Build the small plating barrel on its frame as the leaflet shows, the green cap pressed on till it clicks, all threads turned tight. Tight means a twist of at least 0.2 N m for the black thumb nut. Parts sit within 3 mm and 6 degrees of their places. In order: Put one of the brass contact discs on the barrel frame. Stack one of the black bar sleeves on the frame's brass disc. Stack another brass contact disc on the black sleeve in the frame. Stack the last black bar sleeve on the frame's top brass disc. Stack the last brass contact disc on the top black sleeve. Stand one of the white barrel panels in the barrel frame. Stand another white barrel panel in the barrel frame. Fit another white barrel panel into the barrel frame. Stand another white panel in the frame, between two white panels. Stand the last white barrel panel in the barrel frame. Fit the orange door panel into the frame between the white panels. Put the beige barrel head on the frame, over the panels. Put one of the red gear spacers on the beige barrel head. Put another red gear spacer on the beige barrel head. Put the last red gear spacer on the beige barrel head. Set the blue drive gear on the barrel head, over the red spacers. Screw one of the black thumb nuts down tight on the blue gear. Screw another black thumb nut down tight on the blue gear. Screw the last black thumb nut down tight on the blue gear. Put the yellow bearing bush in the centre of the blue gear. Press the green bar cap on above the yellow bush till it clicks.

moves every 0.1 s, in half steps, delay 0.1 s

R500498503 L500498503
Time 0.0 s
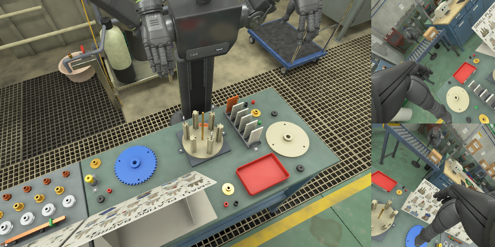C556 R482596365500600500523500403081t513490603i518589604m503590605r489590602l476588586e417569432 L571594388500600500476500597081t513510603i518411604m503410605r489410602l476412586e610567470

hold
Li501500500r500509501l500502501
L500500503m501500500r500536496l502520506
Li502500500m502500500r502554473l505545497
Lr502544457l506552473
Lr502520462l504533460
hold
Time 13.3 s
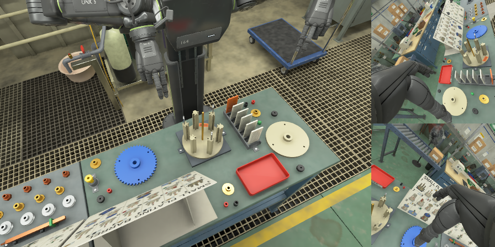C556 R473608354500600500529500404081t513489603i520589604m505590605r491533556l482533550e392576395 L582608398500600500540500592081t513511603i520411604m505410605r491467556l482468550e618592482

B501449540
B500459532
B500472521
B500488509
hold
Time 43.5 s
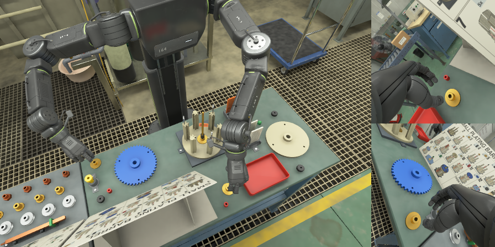C556 R395686342501600500581500441029t512519604i520560606m505560605r492533555l482533550e357626424 L529686312500600500494500600029t512482605i519440605m505440605r492466555l482468550e554621403

R502498503
R502498503
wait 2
L501514504
L499534506
L499556506
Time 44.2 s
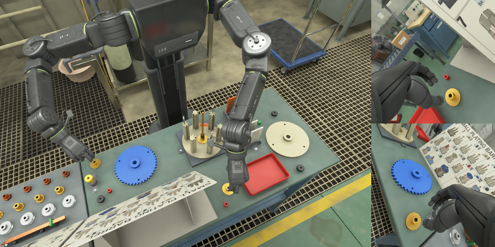C556 R395686342501600500581500441029t512519604i520560606m505560605r492533555l482533550e357626424 L529687312500600500494500600029t512482605i519440605m505440605r492466555l482468550e554622404

L499568506
L500568503
L501558504e472552504
L500542503e475544504
L501530504t501496500i500502500m500503500e482536506
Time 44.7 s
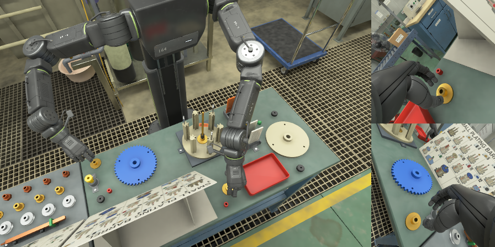C556 R395686342501600500581500441029t512519604i520560606m505560605r492533555l482533550e357626424 L529699313500600501494499600029t512482605i519440605m505440605r492466555l482468550e549631404

L501520504t501494500i500504500m500505500e485526504
L501512504m500505500e491518505
Lt500495500i500504500m500505500
Lt500496500i500504500m500505500
Lt500495500i500504500m500505500
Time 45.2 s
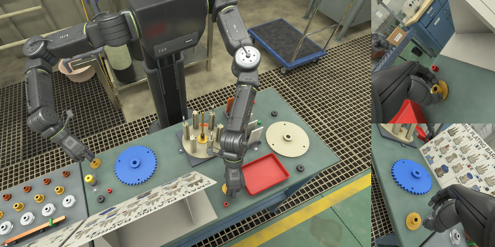C556 R395686342501600500581500441029t512519604i520560606m505560605r492533555l482533550e357626424 L529703313500600500494500600019t513476605i519445605m505445605r492466555l482468550e548634405

Lt500500499i500504500m500503500
Li500505500m500500499
Lt500494499i500501500m500503499
L501496504t501488497i500501499m500504498r500500498l500499499
L501480504i500501499m500505499l500500498
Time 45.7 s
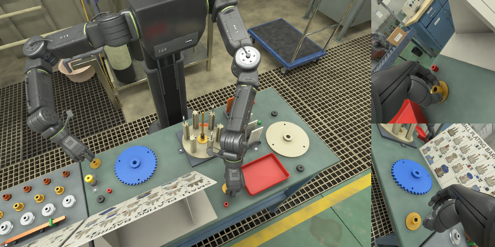C556 R395686342501600500581500441029t512519604i520560606m505560605r492533555l482533550e357626424 L529703313500600500494500600015t513476604i520449606m506448605r492466555l482468550e548635405

L501460504i499503498r500500497e519490505
L497430510t500491498m499506498l501500498
L496404518i499504499m499507497r500500498l501499498
L489382531t500490497i500505499r500500498
L483370546t501488497m500507497r500500498l500500498
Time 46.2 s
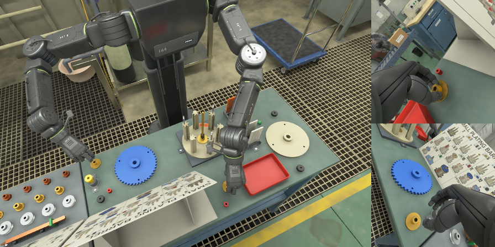C556 R395686342501600500581500441029t512519604i520560606m505560605r492533555l482533550e357626424 L529695314500600500494500600013t513473605i519448605m505448606r492466552l483467547e553632406

L476366561t501487496r500500498l500500498
L472368572r500500498e566428523
L470372582t500488496i498505498r499500498l500499498e561424526
L466378590m500507497r499499498e552418525
L462384598e545426526
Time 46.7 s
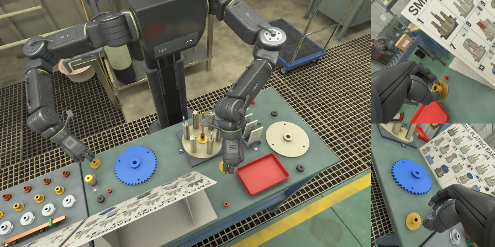C556 R395686342501600500581500441029t512519604i520560606m505560605r492533555l482533550e357627424 L524670324500600499494501600012t513472604i520448605m505448606r492466549l482466544e567619410

L460390602e534420524
L457398609e525396526
L456408613e519378531
L455422618e508370534
L455438618e500376536
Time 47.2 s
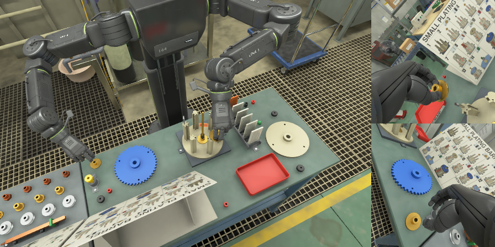C556 R395686342501600500581500441029t512519604i520560606m505560605r492533555l482533550e357626424 L515647345500600499494501600012t513473604i519448605m505448606r491466548l482466543e575596417

L461464606503500500500e492400529
L467490591e492436519
L477518566e492474506
L486536544e495500496
L493534523
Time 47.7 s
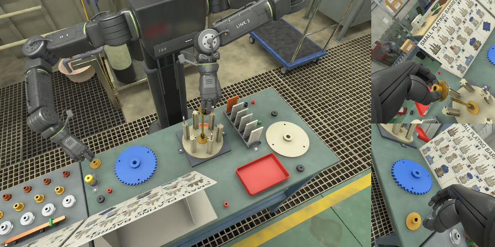C556 R395686343501600500581500441029t512519604i520560606m505560605r492533555l482533550e357626424 L509642362500600499494501600012t513473604i519448605m505448606r491466548l482466543e574584421

hold
hold
hold
hold
hold
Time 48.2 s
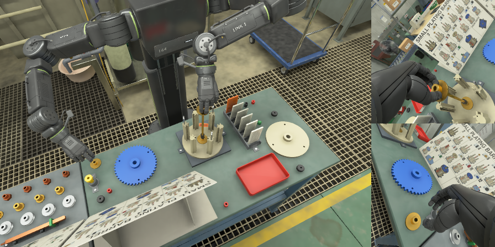C556 R395686342501600500581500441029t512519604i520560606m505560605r492533555l482533550e357626424 L508647365500600500494500600012t513473604i519448605m505448606r491466548l482466543e574585420

hold
hold
hold
L501500502
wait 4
L501502504
L501506504
L500510507
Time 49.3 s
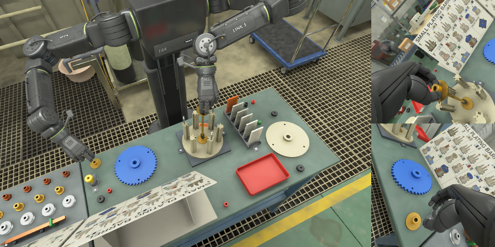C556 R395686342501600500581500441029t512519604i520560606m505560605r492533555l482533550e357626424 L508647365500600500494500600012t513473604i519448605m505448606r491466548l482466543e574585420

L499512506
L502514503
L503514500
L503514500
L501514502
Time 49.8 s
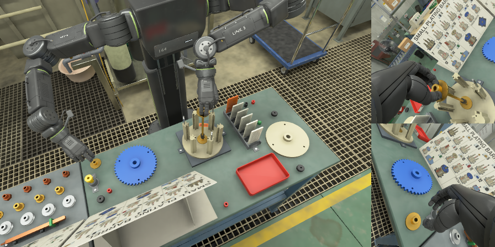C556 R395686342501600500581500441029t512519604i520560606m505560605r492533555l482533550e357626424 L508650365500600500494500600012t513473604i519448605m505448606r491466548l482466543e574587419

L501520504
L501528504
L501538504
L500548503
L500556503t502489497m499508497r500499499l500499499
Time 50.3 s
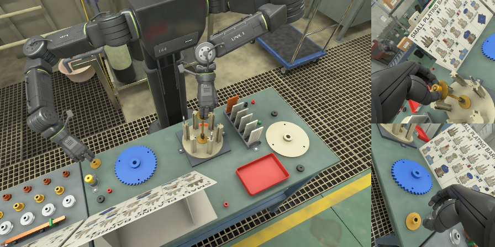C556 R395686342501600500581500441029t512519604i520560606m505560605r492533555l482533550e357626424 L508657365500600500494500600012t513473604i519448605m505448605r491466548l482466543e574591417

L500560503e493532485
L501554504
L501544504
L502530503t500488496m501506497r500499500
L501522502
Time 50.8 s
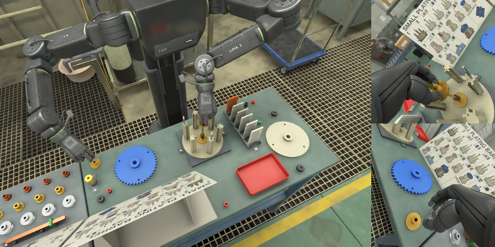C556 R395686342501600500581500441029t512519604i520560606m505560605r492533555l482533550e357626424 L508666365500600500494500600012t514473605i519448605m504449605r492465547l482465542e573596415

hold
Lt500491497i500504499m500505498
L501502504t500497499i500501499m500502499
L501502504t500501500i500499500m499500500
Lt500501500i499498500m500499500
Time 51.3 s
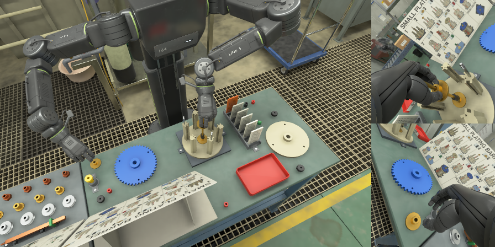C556 R395686342501600500581500441029t512519604i520560606m505560605r492533555l482533550e357626424 L508669365500600500494500600014t514474605i520448605m505448605r492464547l482465542e573598415

Lt500501500i499498500m500498500
Lt500502500i500498500m500497500
Lt500506500i500494500m500494500r500501501l500501501
Li501496501r500502503l500502504
Lt499504500r500502506l500501503
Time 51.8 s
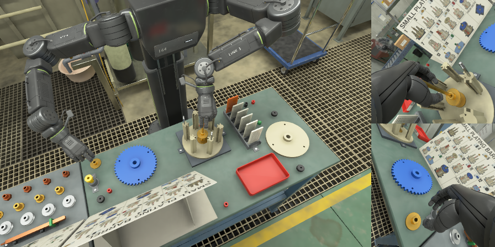C556 R395686342501600500581500441029t512519604i520560606m505560605r492533555l482533550e357626424 L508669365500600500494500600025t514479605i519442605m505442605r492465548l482466544e573598415

L501496502t499501500l501502503
L501480502l501501504
L501460502r500500502
L501432504r500500502
L501410504t500498500i500501500m500501500e505442519
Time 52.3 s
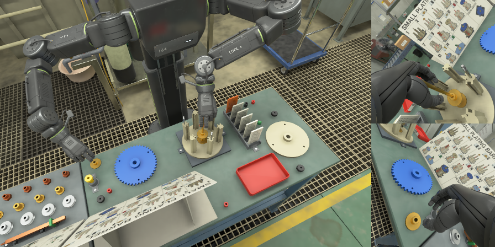C556 R395686342501600500581500441029t512519604i520560606m505560605r492533555l482533550e357626424 L508666365500600500494500600027t513481605i520441606m505441605r492466554l482468549e573597415

L505402506500504500500r500500501l500500501e507438525
L513406507500508500500t500499500r500500501e517442535
L534426514500514500500
L558448523500520500500
L588474536500526500500
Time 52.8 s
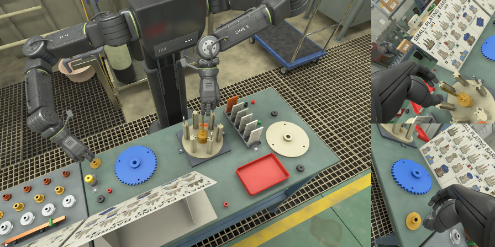C556 R395686342501600500581500441029t512519604i520560606m505560605r492533555l482533550e357626424 L510649366500600500499500600024t513479605i520442606m505442605r492466555l482468550e576587421

L609496547500532500500
L624516556500536500500e595530629
L629530559500538500500e588540640
L627542563500538500500e573542643
L623550567500538500500
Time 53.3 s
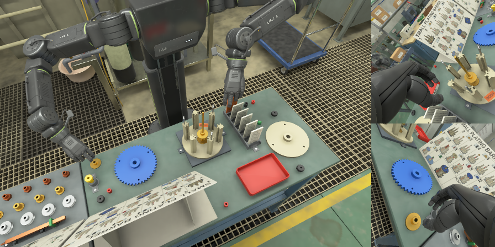C556 R395686342501600500581500441029t512519604i520560606m505560605r492533555l482533550e357626424 L532650375500600500521500598024t513479605i520442606m505442605r492466555l482468550e593590442

L618558571500538500500
L612564573500540500500
L605572578500540500500
L596580582500540500500
L581588589500540500500
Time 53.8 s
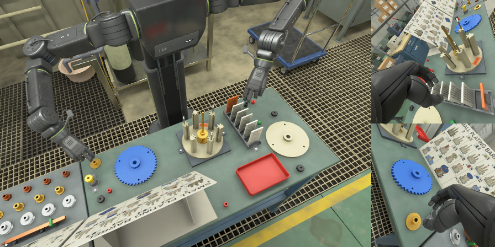C556 R395686343501600500581500441029t512519604i520560606m505560605r492533555l482533550e357626424 L554662389499600500546501589024t513479605i520442606m505442605r492466555l482468550e603601470

L562594594500540500500
L536594593502538499500
L513588589500534497500
L492572575500528497500
L482556559500522500500
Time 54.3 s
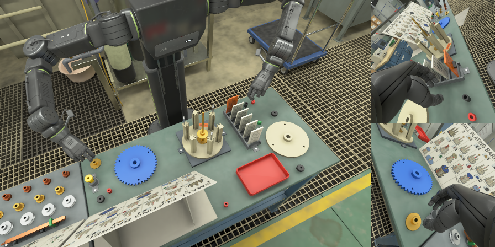C556 R395686343501600500581500441029t512519604i520560606m505560605r492533555l482533550e357626424 L564680406500600500566500575024t513479605i520442606m505442605r492466555l482468550e602610487

L482534539500516500500
hold
hold
hold
hold
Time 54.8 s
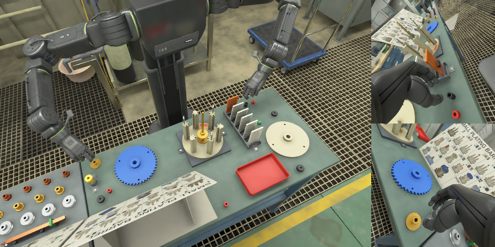C556 R395686342501600500581500441029t512519604i520560606m505560605r492533555l482533550e357626424 L562685412500600500573500569024t513479605i520442606m505442605r492466555l482468550e602612491

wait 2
L501518502
L501536502
L501558502
L501568502
L501568502
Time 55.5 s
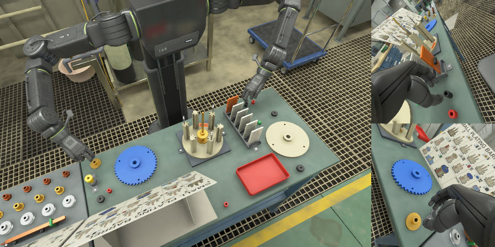C556 R395686343501600500581500441029t512519604i520560606m505560605r492533555l482533550e357626424 L562691412500600500573500569024t513479605i520442606m505442605r492466555l482468550e602613489

L500560503
L500544503
L500532503t500497500i500504500m500503500
L500518503t500495500i500506500m500505500
L500510503t500495500i500506500m500505500
